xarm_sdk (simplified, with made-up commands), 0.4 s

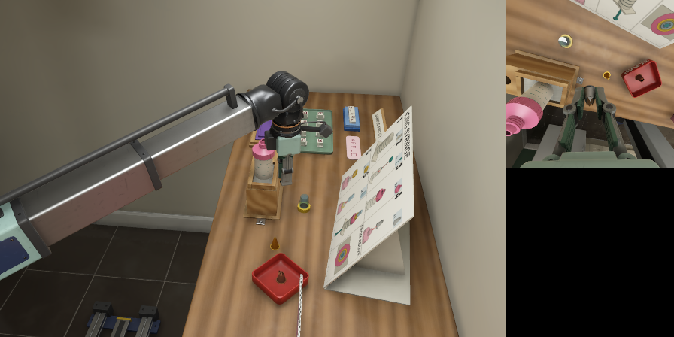R 586 -670 180, 0 -1 -100, -96 -29 0, 18. Camera -303 -692 895, 78 9 -62, 10 -100 -2
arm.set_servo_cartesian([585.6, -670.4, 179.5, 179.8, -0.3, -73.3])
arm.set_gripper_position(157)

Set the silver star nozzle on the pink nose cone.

arm.set_servo_cartesian([659.3, -626.4, 242.7, 180.0, 0.1, -71.5])
arm.set_gripper_position(105)
